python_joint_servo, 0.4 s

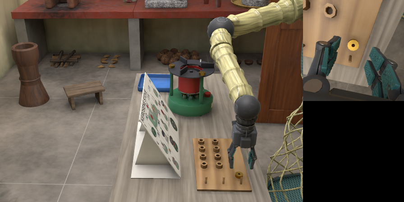R joints 85 -10 74 76 89 75 12, 636 358 85, 0 -1 -100, -97 26 0, 60. Torso joints 732. Camera 1159 1412 943, -16 -87 -47, -98 19 -2
arm.servo_j([1.483, -0.168, 1.299, 1.332, 1.548, 1.310, 0.209])
arm.gripper.move(0.060)
torso.move(0.732)

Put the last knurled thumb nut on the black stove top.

arm.servo_j([1.465, -0.174, 1.279, 1.321, 1.528, 1.292, 0.211])
arm.gripper.move(0.040)
